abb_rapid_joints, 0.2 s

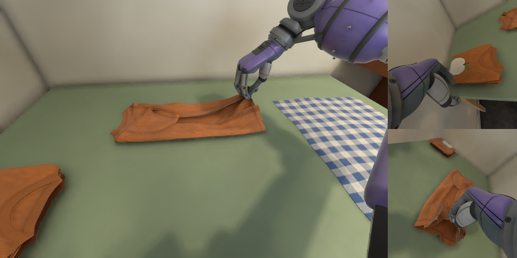R joints 104 97 -55 90 122 -83 -58, 413 -479 884, -4 -4 -100, 60 80 -6, 0, tips 13 50 120, 20 55 125, 4 56 125, -13 52 122. L joints 120 73 -55 139 78 -89 56, 441 215 918, 0 0 -100, -99 13 0, 35, tips 15 -22 124, 21 -72 125, 4 -72 125, -12 -73 121. Torso joints 239. Base. Head -43 40. Camera 197 -58 1130, 56 -52 -64, -68 -73 0
T_ROB_R: MoveAbsJ [103.8,97.2,-55.4,90.1,121.9,-83.3,-57.6], vmax, fine, tool0;
T_ROB_R: g_MoveTo 0.0;
T_ROB_R: Set_thumb [13.3,49.7,120.3];
T_ROB_R: Set_index [19.7,55.3,124.9];
T_ROB_R: Set_middle [3.9,55.7,125.2];
T_ROB_R: Set_ring [-12.9,51.7,121.8];
T_ROB_L: MoveAbsJ [119.8,72.9,-55.4,138.8,77.8,-89.3,55.5], vmax, fine, tool0;
T_ROB_L: g_MoveTo 35.1;
T_ROB_L: Set_thumb [14.6,-21.8,124.3];
T_ROB_L: Set_index [21.1,-71.9,125.4];
T_ROB_L: Set_middle [4.2,-71.9,125.3];
T_ROB_L: Set_ring [-12.2,-72.5,121.3];
Set_torso [239.4];
Set_base [0.0,0.0,0.0];
Set_head [-42.9,40.1];

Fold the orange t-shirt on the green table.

T_ROB_R: MoveAbsJ [103.7,97.7,-55.9,90.4,122.3,-82.4,-58.3], vmax, fine, tool0;
T_ROB_R: Set_thumb [18.8,70.5,108.6];
T_ROB_R: Set_index [19.6,38.1,117.3];
T_ROB_R: Set_middle [4.5,47.4,120.8];
T_ROB_R: Set_ring [-12.8,51.9,121.7];
T_ROB_L: g_MoveTo 34.9;
T_ROB_L: Set_thumb [14.8,-22.4,124.3];
T_ROB_L: Set_middle [4.2,-71.3,125.3];
T_ROB_L: Set_ring [-12.1,-71.9,121.3];
Set_base [-0.1,0.0,0.0];
